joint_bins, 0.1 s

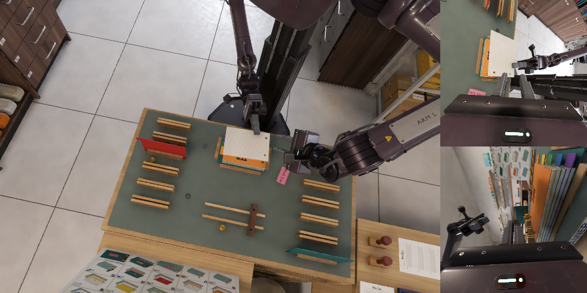R joints -20 6 -49 81 3 30 -101, 314 161 92, 71 71 5, 5 1 -100, 3. L joints 93 80 -116 108 -57 37 69, 356 254 209, -16 -69 -71, -71 -41 57, 26. Torso joints 905. Base. Camera 770 323 988, -34 -22 -91, -65 76 6

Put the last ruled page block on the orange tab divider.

126 125 128 126 131 127 128 0 129 127 129 130 125 124 128 61 128 128 128 128
